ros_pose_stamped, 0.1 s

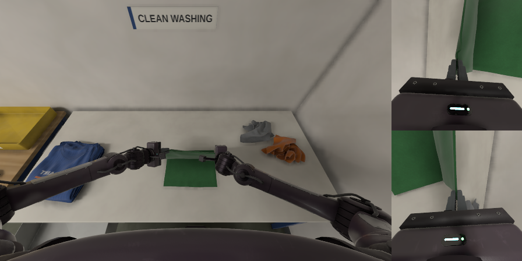R 507 -113 961, 65 0 -76, 76 0 65, 3. L 524 154 962, 59 -42 -69, -76 0 -65, 4. Base. Head 0 52. Camera 130 1 1641, 61 0 -79, 0 -100 0
right_pose: {position: {x: 0.5071, y: -0.1128, z: 0.9612}, orientation: {x: 0.665, y: 0.664, z: 0.243, w: 0.243}}
right_gripper: {position: 0.0035}
left_pose: {position: {x: 0.5242, y: 0.1535, z: 0.9618}, orientation: {x: -0.596, y: 0.700, z: -0.382, w: 0.094}}
left_gripper: {position: 0.0039}
base: {forward: 0.0000, left: 0.0000, turn_left: 0.000}
head: {pan: 0.000, tilt: 0.907}

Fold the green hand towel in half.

right_pose: {position: {x: 0.4831, y: -0.1105, z: 0.9365}, orientation: {x: 0.661, y: 0.666, z: 0.247, w: 0.244}}
right_gripper: {position: 0.0061}
left_pose: {position: {x: 0.5003, y: 0.1549, z: 0.9370}, orientation: {x: -0.596, y: 0.700, z: -0.381, w: 0.093}}
left_gripper: {position: 0.0000}
base: {forward: -0.0001, left: 0.0000, turn_left: 0.000}
head: {pan: -0.002, tilt: 0.907}
